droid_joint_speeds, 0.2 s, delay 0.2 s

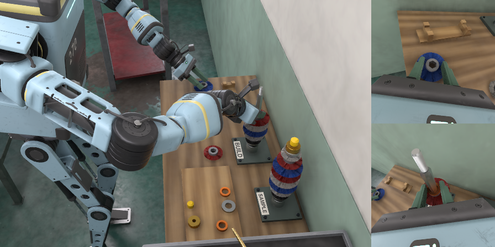R joints 83 33 -94 83 52 -26 -149, 628 -94 190, 62 49 -61, 62 -78 1, 32. L joints 36 54 -67 98 -2 -25 -116, 475 264 24, 73 -29 -62, -36 -93 0, 43. Torso joints 508. Base. Camera 412 -938 971, -1 71 -70, 100 -1 -2

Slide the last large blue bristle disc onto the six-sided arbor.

[0.00, 0.00, 0.00, 0.01, -0.01, 0.00, 0.01, 0.60, 0.00, 0.00, 0.00, 0.00, 0.00, 0.00, 0.00, 1.00, 0.000, 0.000, 0.000, 0.00]
